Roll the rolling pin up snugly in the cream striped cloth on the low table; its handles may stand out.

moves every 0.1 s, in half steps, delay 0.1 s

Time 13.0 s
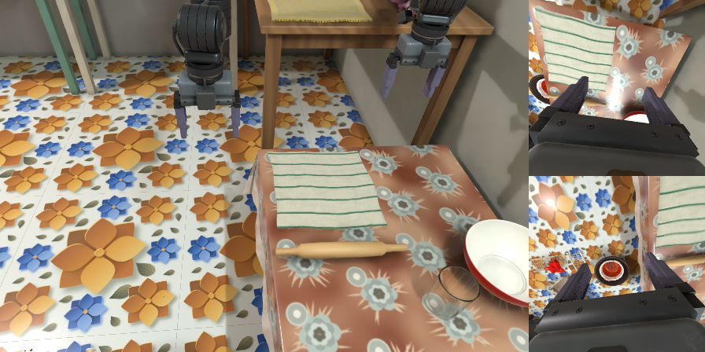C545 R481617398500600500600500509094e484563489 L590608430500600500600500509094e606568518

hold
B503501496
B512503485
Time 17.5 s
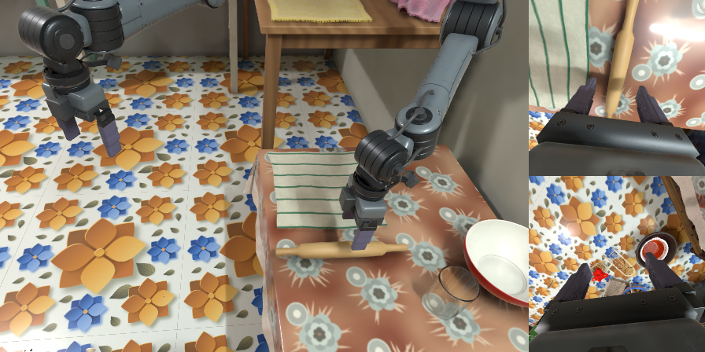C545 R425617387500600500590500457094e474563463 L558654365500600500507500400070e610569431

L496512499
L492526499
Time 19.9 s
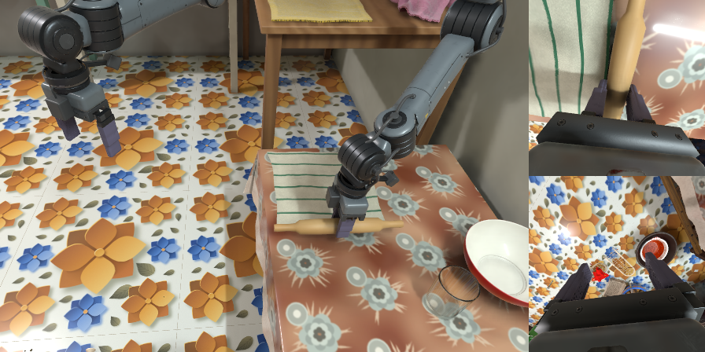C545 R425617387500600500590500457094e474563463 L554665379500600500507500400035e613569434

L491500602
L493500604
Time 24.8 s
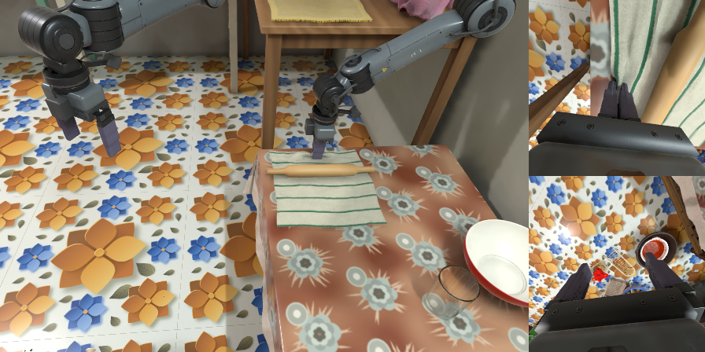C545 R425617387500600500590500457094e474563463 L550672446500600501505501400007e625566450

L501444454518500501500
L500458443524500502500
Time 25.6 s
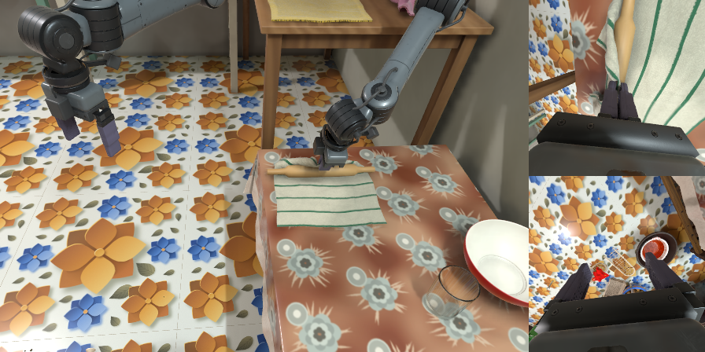C545 R425616387500600500590500457094e474563463 L551663424498593537504537407007e604567460

L502524470512500500500
L502522484508500499507
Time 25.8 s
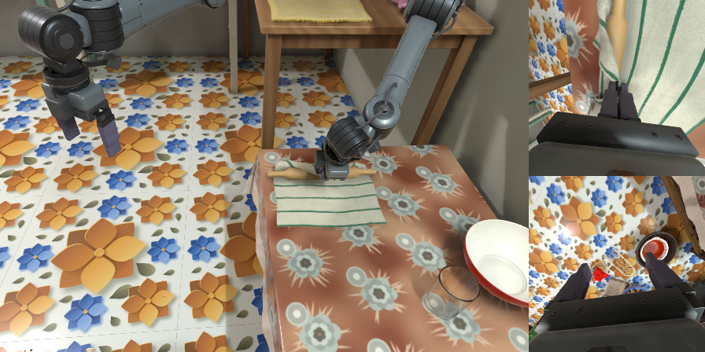C545 R425616387500600500590500457094e474563463 L551665419498590544504544410007e597568454

L501512494
hold
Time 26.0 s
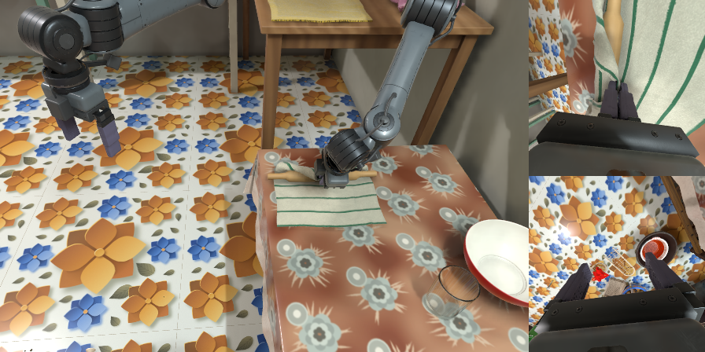C545 R425616387500600500590500457094e474563463 L551668417498588547504547412007e595568449

L500500500
hold
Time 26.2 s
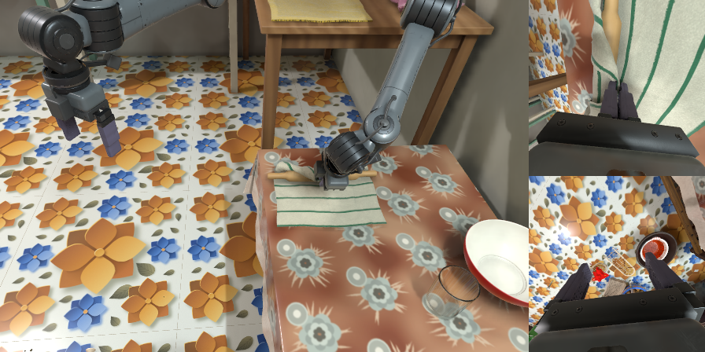C545 R425617387500600500590500457094e474563463 L551668417498588547504547412011e595568449

hold
hold
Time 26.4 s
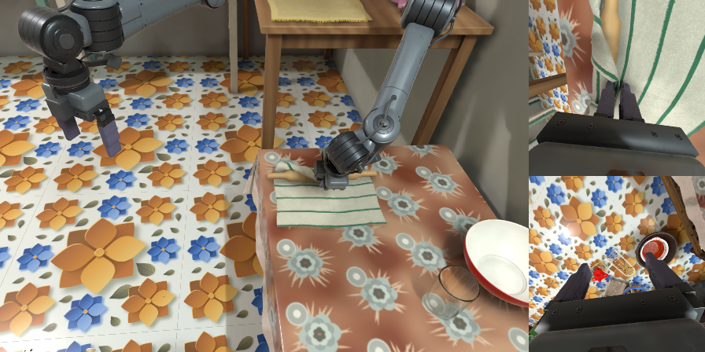C545 R425617387500600500590500457094e474563463 L551668417498588547504547412014e595568449

hold
L502496488
L501490480498498500500
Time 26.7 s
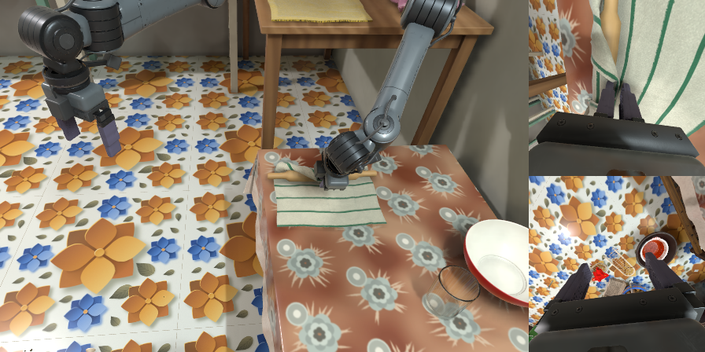C545 R425617387500600500590500457094e474563463 L551668417498588547504547412014e595568449

L500478486492488497500
L500468500487476494531
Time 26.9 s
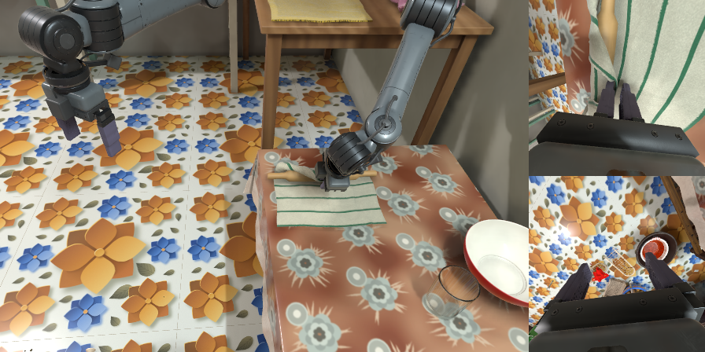C545 R425617387500600500590500457094e474563463 L551667414498589546504546412014e594568448

L498462514485472492500
L497462522483470491500
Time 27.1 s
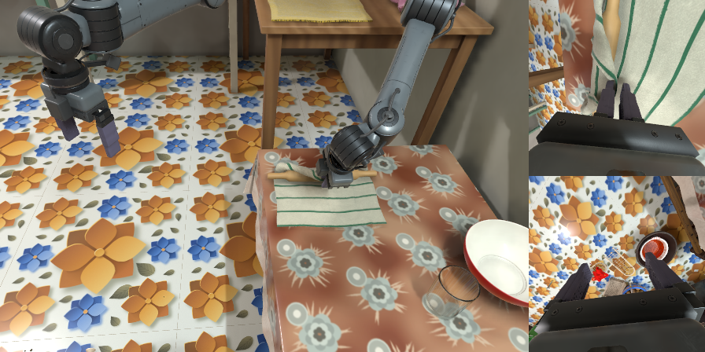C545 R425616386500600500590500457094e474563463 L551664414496591541513542410014e596568454

L498472524481470491500
L498484528483470491500
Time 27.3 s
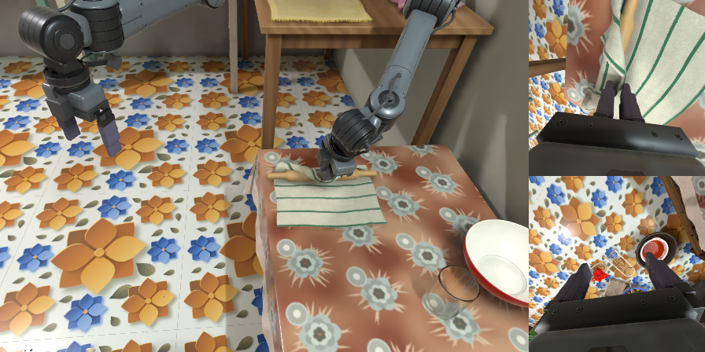C545 R425617387500600500590500457094e474563463 L551659416495594535525535410021e600566461

L497494536483470491500
L496498542483470491500
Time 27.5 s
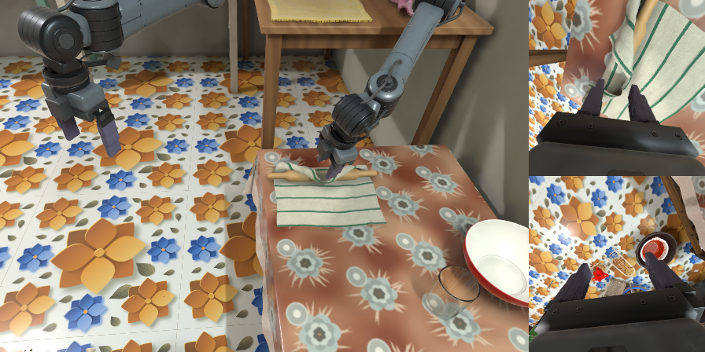C545 R425617387500600500590500457094e474563463 L551657419494596528537528411045e607565465

L498500542483470491500
L498502538483470493500
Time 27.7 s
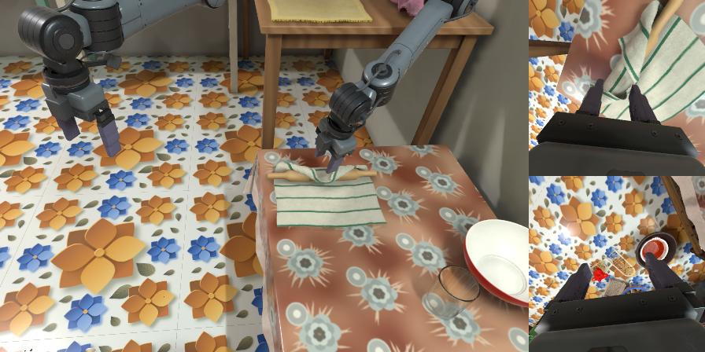C545 R425617387500600500590500457094e474563463 L550657424495598520548520415045e615564466

L499508534483472493500
L500514530483474491500
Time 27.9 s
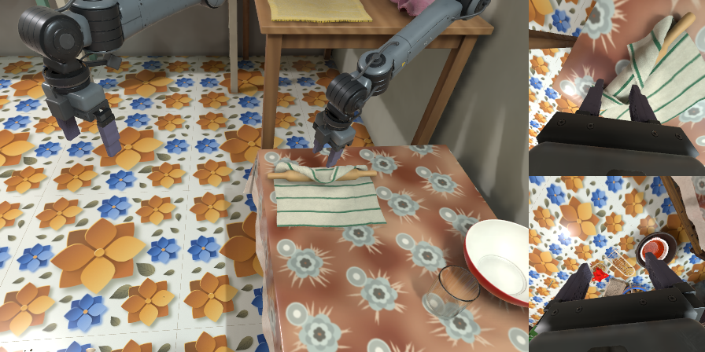C545 R425617387500600500590500457094e474563463 L550657428495599513558513420045e621563465

L498518524485474492500
L499518518487478494500
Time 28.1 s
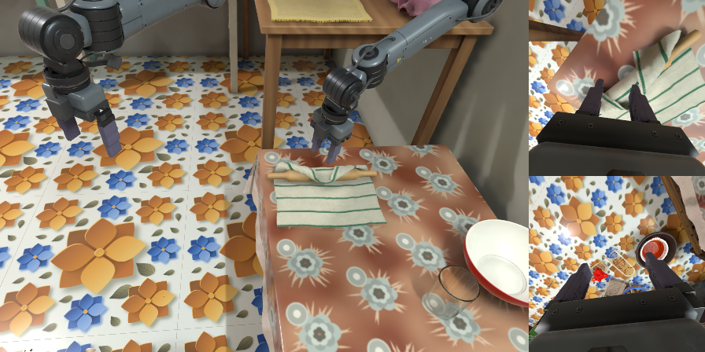C545 R425617387500600500590500457094e474563463 L550659432498600506567506426045e625563461

L500512512492488497500
L500504502498496500500
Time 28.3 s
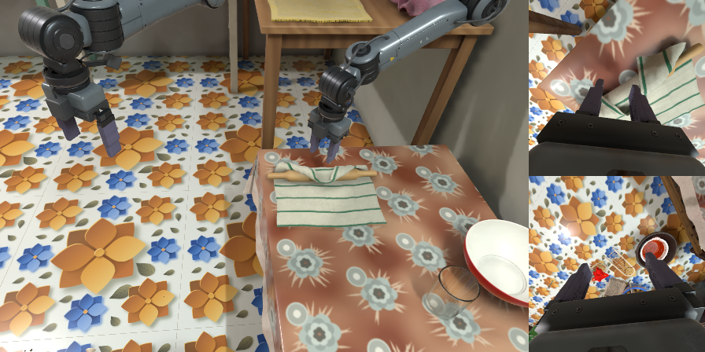C545 R425616387500600500590500457094e474563463 L550661434500600501573501432045e625564459

hold
L500500500
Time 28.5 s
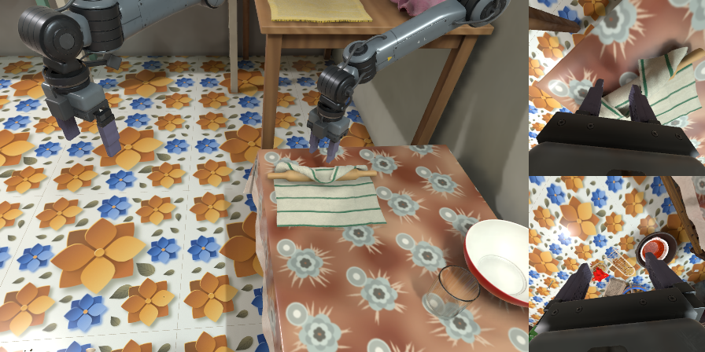C545 R425617387500600500590500457094e474563463 L550661435500600500574500433045e625564459

hold
hold
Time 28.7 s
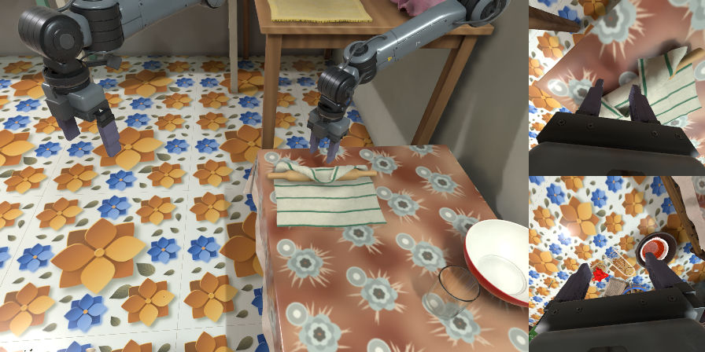C545 R425616387500600500590500457094e474563463 L550661434500600500574500433045e625564459

hold
L500500502
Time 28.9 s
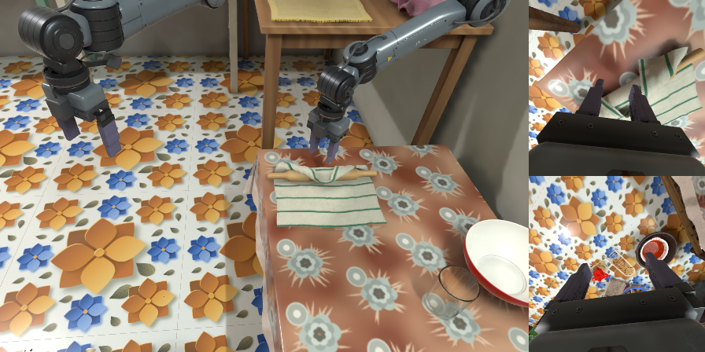C545 R425617387500600500590500457094e474563463 L550661435500600500574500433045e625564459

hold
hold
